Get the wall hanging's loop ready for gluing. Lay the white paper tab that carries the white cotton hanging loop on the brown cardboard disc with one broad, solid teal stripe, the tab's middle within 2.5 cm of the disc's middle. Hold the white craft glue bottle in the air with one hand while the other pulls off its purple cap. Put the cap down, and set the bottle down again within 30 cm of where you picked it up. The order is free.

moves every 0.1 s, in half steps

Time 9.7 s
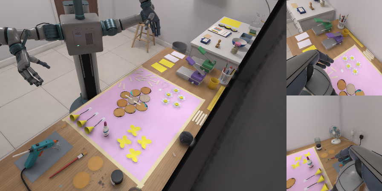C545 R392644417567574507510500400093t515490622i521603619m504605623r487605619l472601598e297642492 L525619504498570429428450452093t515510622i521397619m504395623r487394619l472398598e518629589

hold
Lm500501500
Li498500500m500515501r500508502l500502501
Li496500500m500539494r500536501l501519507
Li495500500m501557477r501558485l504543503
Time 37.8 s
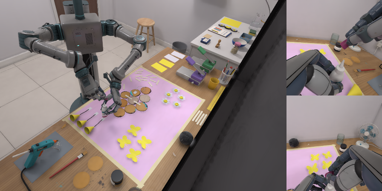C545 R463662403548587513527500404002t518537621i523555621m508553623r492528564l483531556e359629466 L466690404442557442430500571019t515473623i521439622m504438623r488441619l472441608e507654530

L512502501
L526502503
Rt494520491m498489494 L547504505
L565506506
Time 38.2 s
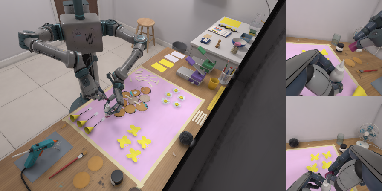C545 R463662403548586514527500404002t518536622i523555621m508553623r492528564l483531556e359629466 L471691405442557442430500571019t515473623i521439622m504438623r488441619l472441608e508654531

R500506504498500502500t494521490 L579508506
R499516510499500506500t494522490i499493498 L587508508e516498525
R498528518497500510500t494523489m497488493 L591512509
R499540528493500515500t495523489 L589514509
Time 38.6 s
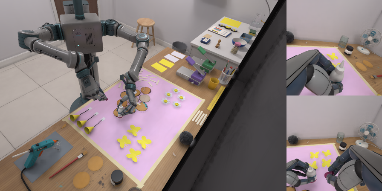C545 R462666405545589512527500404002t516536622i524554621m509554623r492528564l483531556e358628467 L490693406442557442430500571019t515473623i521439622m504438623r488441619l472441608e512653536

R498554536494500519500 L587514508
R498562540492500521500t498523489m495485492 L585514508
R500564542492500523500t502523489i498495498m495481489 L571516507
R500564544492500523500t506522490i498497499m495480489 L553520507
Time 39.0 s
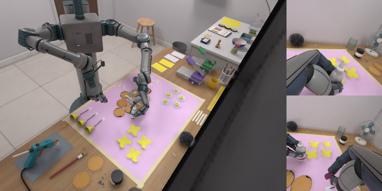C545 R461679413531595507527498404001t508538620i523552620m510557624r492528564l483531556e359626467 L507697408442557442430500571019t515473623i521439622m504438623r488441619l472441608e513655538

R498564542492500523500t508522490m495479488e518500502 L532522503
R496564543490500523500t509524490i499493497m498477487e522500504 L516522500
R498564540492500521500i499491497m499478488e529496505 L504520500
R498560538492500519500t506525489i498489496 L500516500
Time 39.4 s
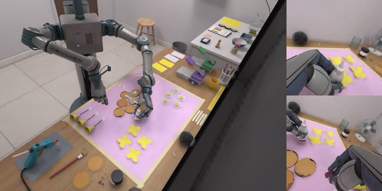C545 R460693422515599500527496404000t514539621i524555621m505551622r492528564l483531556e364625468 L512701409442558443430500571019t515473623i521439622m504438623r488441619l472441608e513660538

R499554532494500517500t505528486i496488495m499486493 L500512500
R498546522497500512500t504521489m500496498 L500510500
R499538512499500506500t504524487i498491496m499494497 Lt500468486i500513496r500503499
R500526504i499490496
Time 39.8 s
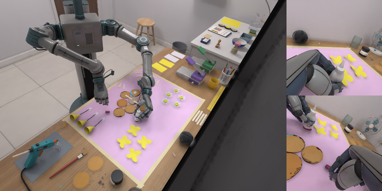C545 R460703427506600497528496404000t515546619i522553620m505543619r492528564l483531556e369626469 L512703409442557442430501571019t515473623i521439622m504438623r487442619l472441608e512661538

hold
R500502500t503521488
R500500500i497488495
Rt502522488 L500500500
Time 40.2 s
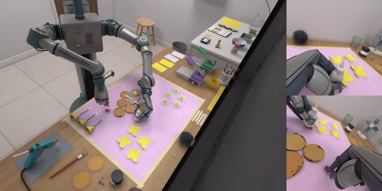C545 R460705427506600497528495404000t517547619i525553621m506544619r492528564l483531556e370627469 L512703409442558442430500571019t515473623i522439622m504438623r487441619l472441608e512661538

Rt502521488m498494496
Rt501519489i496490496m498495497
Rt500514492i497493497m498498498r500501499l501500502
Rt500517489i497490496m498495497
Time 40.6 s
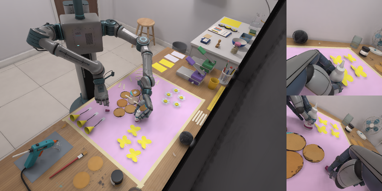C545 R460705427506600497528496404000t517548619i525554621m506544619r492529564l483531556e370627469 L512703409442558443430500571019t515473623i522439622m504438623r487441619l472441608e512660538

Rt500515491i497491496m498497498r500500498l500500499
R502500498t500510493i498494497m499500499r500500499l501500500
R502502498500504502500t498495499i499504501m499512503r499500503l500501504
R503502494500508502500t498476503i501517503m501526505r499501506l500499509
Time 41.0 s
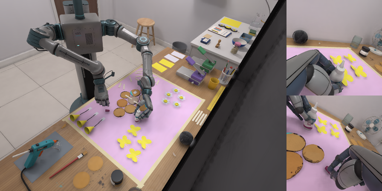C545 R460705427505600497527496404000t516549617i526554621m504546619r492529565l483532557e371627469 L512703409442558443430500571019t515473623i522439622m504438623r487441619l472441608e512660538

R503502492502510502500t497471504i501519503m500528505r499502511l500499511
R505502489502514504500t498477503i501516502m501519502l499501510
R507502487502516504500t500490501i498507500r500502506
R507502487502514504500m501502500l500502504
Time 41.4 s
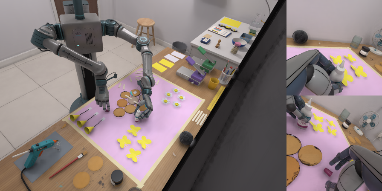C545 R461705425503600498517498401037t513521621i526574624m505574624r491531577l482532569e375628470 L512703409442558443430500571019t515473623i522439622m504438623r487441619l472441608e512660538

R505502487502514504500
R505502489502514504500t501501501i499500500
R505506489502514504500i500499500
R503512492500510502500t501501500i500499500
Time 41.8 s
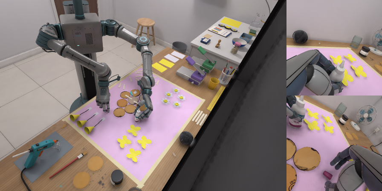C545 R462706422500600500506500400038t514521622i524574623m505574624r492532578l482532570e381630471 L512703409442558443430500571019t515473623i522439622m504438623r487441619l472441608e512660538

R502520496500506500500t501501500m501499499
R500522498i499499500
R500522498
R500518500
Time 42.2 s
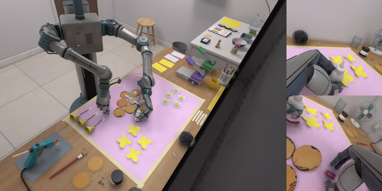C545 R462710421500600500504500400036t515522622i524573623m506573623r492532578l482532570e382632471 L512703409442558443430500571019t515473623i522439622m504438623r487441619l472441608e512660538

R502512500
R500508500
R500508500
Rm500501501
hold
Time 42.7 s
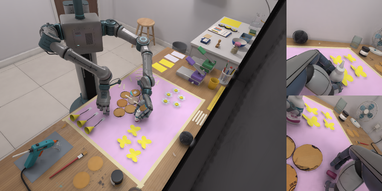C545 R462711421500600500504500400036t515522622i523573623m506572623r492532578l482532570e382633471 L512703409442558442430500571019t515473623i522439622m504438623r487441619l472441608e512660538

hold
R500504502t501503500i500497500m500499500
R500500502t501508498i500493499m500497499r500499497l500499498
Rt501513497i500491499m500494499r500499496l501499496
Rm500494499r500499496l502499496
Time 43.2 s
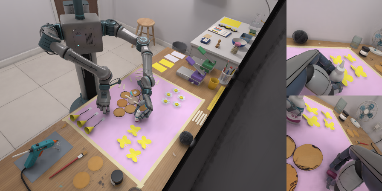C545 R462711422500600500504500400020t516531620i523565622m506568622r492531576l482531567e382632471 L512703409442558443430500571019t515473623i522439622m504438623r487441619l472441608e512660538

Rt500507498i500495499m500495499r500499496l502500496
Rt500505499i499496499m500496499r500499496l501499496
R500496500t499496503i500500501m500498501r499501504l499501505
R500494500t499493503
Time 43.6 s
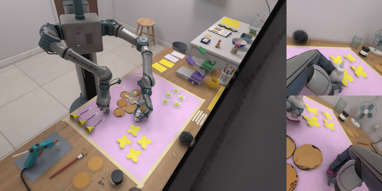C545 R462711422500600500504500400013t516535620i523562622m506564621r492530574l483531565e382632471 L512703409442558443430500571019t515473623i522439622m504438623r487441619l472441608e512660538

R500486500t499493502i501499500m500498501
R498480502i500496499m500497501
R497476506m500496500
R497484506500500502500i500499500m500495500
